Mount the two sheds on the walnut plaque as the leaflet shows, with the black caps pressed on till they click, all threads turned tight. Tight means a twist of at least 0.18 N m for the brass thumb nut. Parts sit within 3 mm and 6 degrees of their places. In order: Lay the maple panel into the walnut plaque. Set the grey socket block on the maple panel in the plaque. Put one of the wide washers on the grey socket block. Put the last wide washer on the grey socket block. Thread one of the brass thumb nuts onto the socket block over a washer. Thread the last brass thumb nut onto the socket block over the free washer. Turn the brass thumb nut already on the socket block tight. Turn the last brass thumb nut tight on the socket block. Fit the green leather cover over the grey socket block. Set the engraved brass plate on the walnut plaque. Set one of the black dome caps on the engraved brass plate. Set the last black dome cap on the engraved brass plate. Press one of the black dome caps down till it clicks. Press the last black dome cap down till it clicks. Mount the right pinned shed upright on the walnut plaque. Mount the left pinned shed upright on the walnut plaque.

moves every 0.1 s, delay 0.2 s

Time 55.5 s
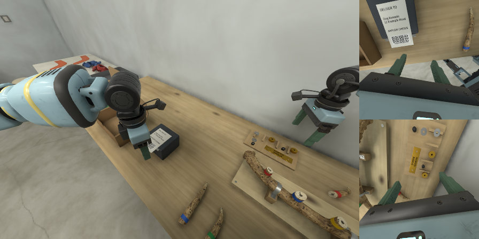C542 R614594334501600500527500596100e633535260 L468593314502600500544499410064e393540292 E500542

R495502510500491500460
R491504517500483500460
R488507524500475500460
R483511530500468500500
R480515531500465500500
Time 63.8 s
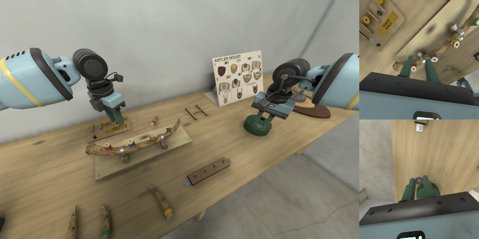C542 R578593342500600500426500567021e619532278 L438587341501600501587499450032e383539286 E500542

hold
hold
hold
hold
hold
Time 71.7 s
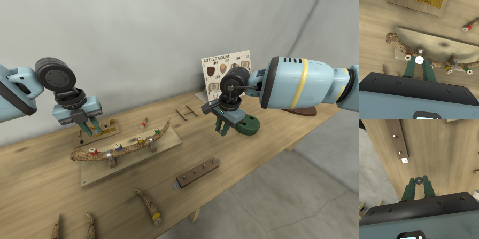C542 R540598339503600501447500585021e598530293 L421590330501600500588499547020e369541272 E500542

B514470494
B516468494
B517465493
B517463493
B518462493
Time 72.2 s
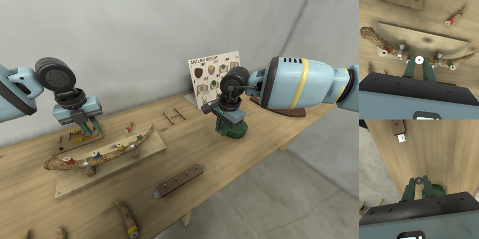C542 R540598339503600501447500585021e598530293 L421590330501600500588499547020e369541272 E500542

B518462493
B519461493
B519461493
B519461493
B518461492
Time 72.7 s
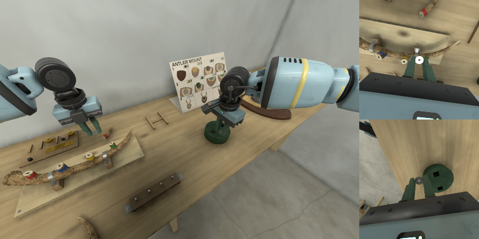C542 R539598339503600501447500585021e598530293 L421590330501600500588499547020e369541272 E500542

B518462492
B517464493
B517466494
B516468494
B514469494
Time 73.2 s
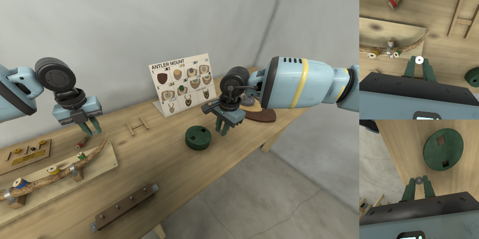C542 R539598339503600501446500584021e598530293 L421590330501600500588499547020e369541272 E500542

B513472495
R500500499500501500500 B512475496
B510479496
B509482496
B507485497
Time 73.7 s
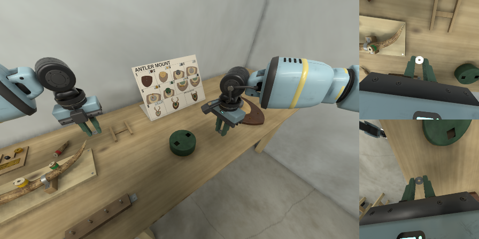C542 R539598339503600501447501585021e597530292 L421590330501600500588499547020e368541271 E500542

B505489498
B504493499
hold
B503497499
B508494498
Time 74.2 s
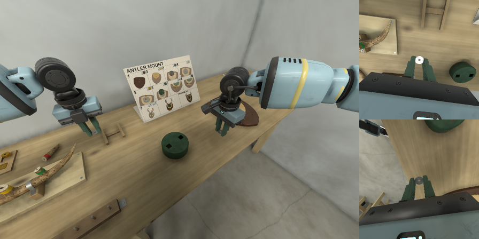C542 R539598339503600501447501585021e598530293 L421590330501600500588499547020e369541272 E500542

B516489497
B524484495
B531478493
B538474492
B543470492
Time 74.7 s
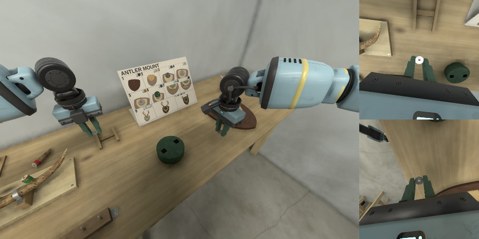C542 R540598339503600501447501585021e597530291 L421590330501600500588499547020e368541270 E500542

B548467491
B550465490
B552464489
B554463489
B554462489
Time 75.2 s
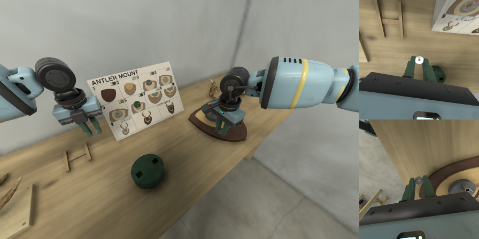C542 R539598339503600501447501585021e598530293 L421590330501600500588499547020e369541272 E500542

B553463489
B551465489
B548467490
B543470491
B538474492
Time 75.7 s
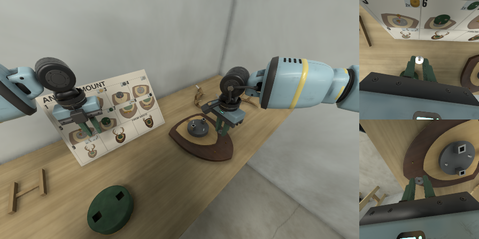C542 R539598339503600501447501585021e598530292 L421590330501600500588499547020e369541272 E500542

B532478493
B525482495
B518487497
B510493498
hold
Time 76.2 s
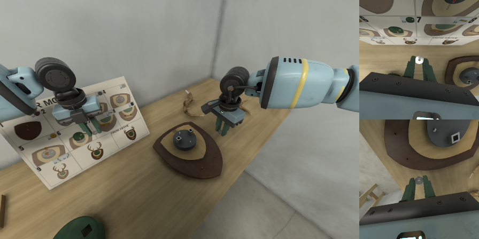C542 R539598339503600501447501585021e597530292 L421590330501600500588499547020e368541271 E500542

hold
R492500498500504500500 B500500500
R485503500500508500500
R474508501500514501500
R464510500500519501500
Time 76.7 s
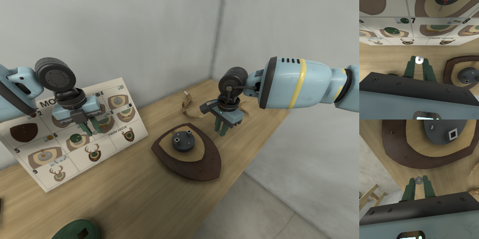C542 R536599339503600501452501588021e596530294 L421590330501600500588499547020e369541272 E500542

R456512498500521501500
R455514499500521501500
R463515500500518502500
R475514500500512501500e479506506
R487511500501506501500e488502503
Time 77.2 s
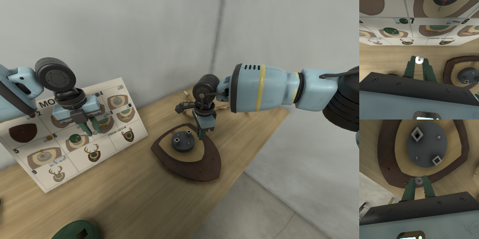C542 R514606339501600500488500599021e579534300 L421590330501600500588499547020e369541272 E500542

R495507500
R499503500500501500500
hold
hold
hold
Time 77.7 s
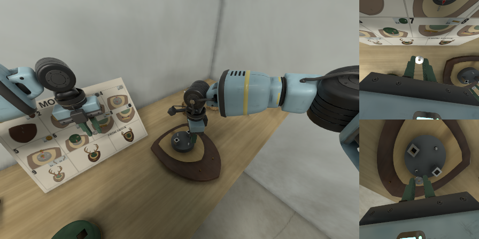C542 R512609339500600500492500600021e576535301 L421590330501600500588499547020e369541272 E500542

hold
R499501499
R497502499
R495503498
R493504498
R493506498
R493507498
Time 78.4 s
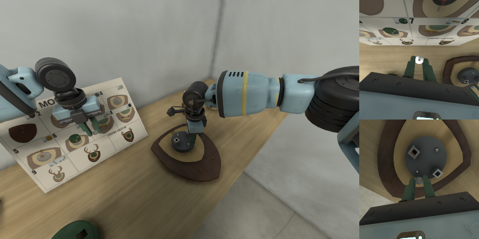C542 R510610338501600500492500600021e574535302 L421590330501600500588499547020e369541272 E500542

R495507499
R498507500
R499507500
R500506500
R500506500
